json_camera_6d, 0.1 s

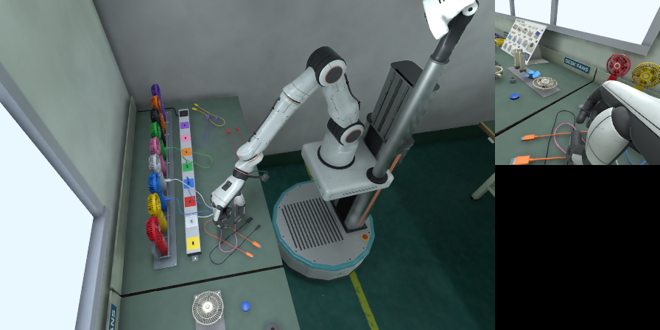R -64 238 1171, 10 90 41, -83 30 -46, 6, tips 24 47 155, 25 87 157, 9 62 105, -14 57 94, -30 56 84. Base. Camera 1137, -1 -64 -77
{"arm": {"position": [-0.064, 0.238, 1.171], "rotation": [0.543, 0.299, -0.785, -0.834, 0.303, -0.462], "gripper": 0.006, "thumb": [0.024, 0.047, 0.155], "index": [0.025, 0.087, 0.157], "middle": [0.009, 0.062, 0.105], "ring": [-0.014, 0.057, 0.094], "little": [-0.030, 0.056, 0.084]}, "base": [0.000, 0.000, 0.000]}

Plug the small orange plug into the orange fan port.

{"arm": {"position": [-0.056, 0.253, 1.166], "rotation": [0.648, 0.249, -0.720, -0.742, 0.420, -0.522], "gripper": 0.006, "thumb": [0.024, 0.047, 0.155], "index": [0.025, 0.087, 0.157], "middle": [0.009, 0.062, 0.105], "ring": [-0.014, 0.057, 0.094], "little": [-0.030, 0.056, 0.084]}, "base": [0.000, 0.000, 0.000]}
